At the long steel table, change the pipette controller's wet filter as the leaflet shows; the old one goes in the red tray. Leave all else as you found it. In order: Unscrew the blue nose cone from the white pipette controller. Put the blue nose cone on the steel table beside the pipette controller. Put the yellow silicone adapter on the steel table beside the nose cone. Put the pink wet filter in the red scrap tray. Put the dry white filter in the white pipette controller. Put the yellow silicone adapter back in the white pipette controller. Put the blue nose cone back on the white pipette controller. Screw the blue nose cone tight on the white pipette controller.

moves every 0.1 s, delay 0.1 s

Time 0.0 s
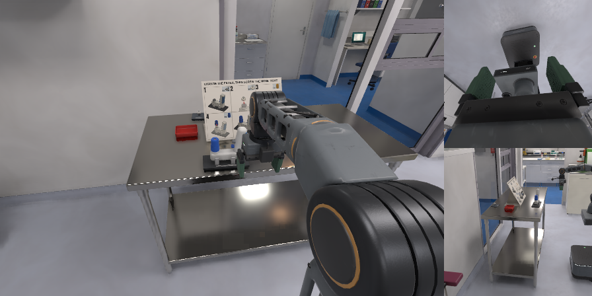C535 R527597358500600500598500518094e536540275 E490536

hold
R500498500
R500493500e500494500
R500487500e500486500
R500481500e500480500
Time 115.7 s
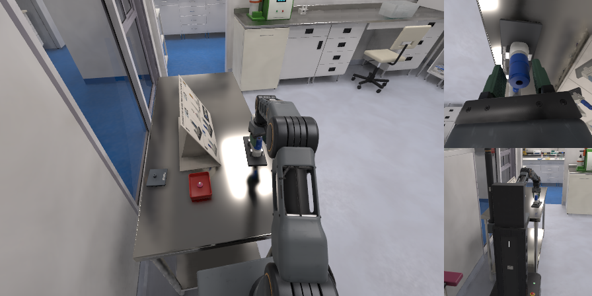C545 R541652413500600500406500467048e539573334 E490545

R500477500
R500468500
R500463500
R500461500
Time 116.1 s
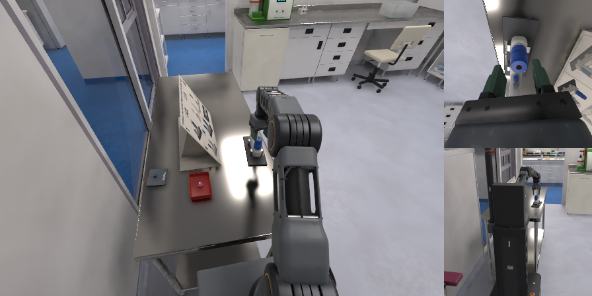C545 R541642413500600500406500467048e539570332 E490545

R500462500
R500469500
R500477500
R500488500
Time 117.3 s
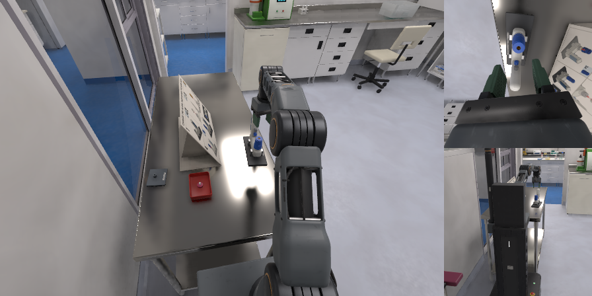C545 R541625413500600500406500467048e538567329 E490545

hold
hold
hold
hold
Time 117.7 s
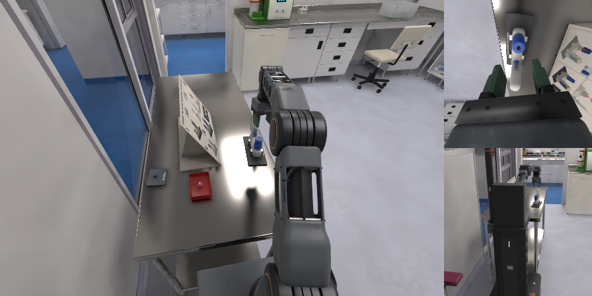C545 R541625413500600500406500467048e538567329 E490545

done
